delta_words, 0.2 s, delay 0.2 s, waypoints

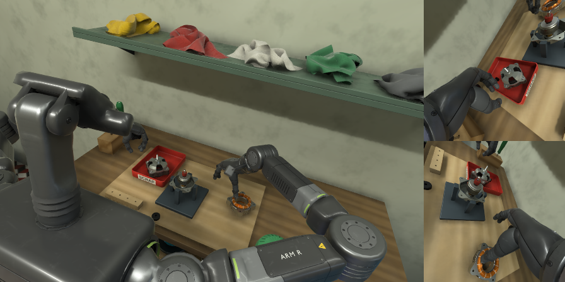R 118 602 622, 0 100 0, -58 0 82, 94, tips 15 -8 124, 24 102 126, 6 101 126, -10 40 66, -21 39 59. L -235 586 767, 0 100 0, -83 0 -55, 22, tips 15 -28 124, 24 -65 125, 6 -65 125, -10 -40 66, -22 -39 60. Base. Camera 711, 6 56 83, 99 -11 0

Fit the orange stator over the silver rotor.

R right 63 down 32 near 13 cw 1 close 1t500500501i500500500m500500500r500501499l501500499 L right 0 tipaway 0 open 1t500500500i500500500m500499500r500500500l500500500 B501500500
